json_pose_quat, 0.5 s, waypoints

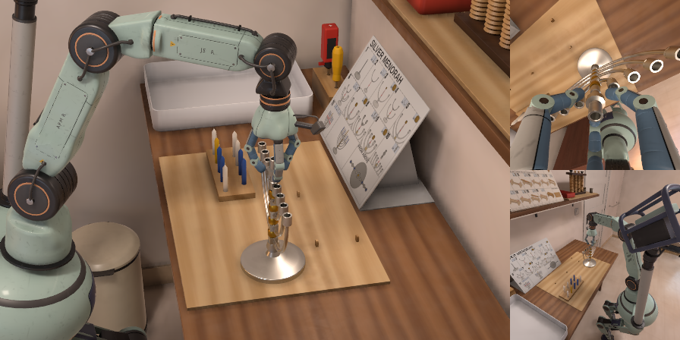R 430 -191 256, 0 0 -100, -91 -42 0, 36, tips 0 -26 147, 23 13 147, -23 13 146. Base. Camera 27 -1601 1201, 21 81 -54, 97 -25 0
{"arm": {"position": [0.430, -0.191, 0.256], "rotation": [0.001, -0.843, 0.538, 0.002], "gripper": 0.036, "thumb": [0.000, -0.026, 0.147], "index": [0.023, 0.013, 0.147], "middle": [-0.023, 0.013, 0.146]}, "base": [0.000, 0.000, 0.000]}

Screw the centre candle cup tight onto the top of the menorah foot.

{"arm": {"position": [0.429, -0.192, 0.257], "rotation": [0.001, -1.000, 0.010, -0.001], "thumb": [0.000, -0.026, 0.146], "middle": [-0.023, 0.014, 0.146]}}
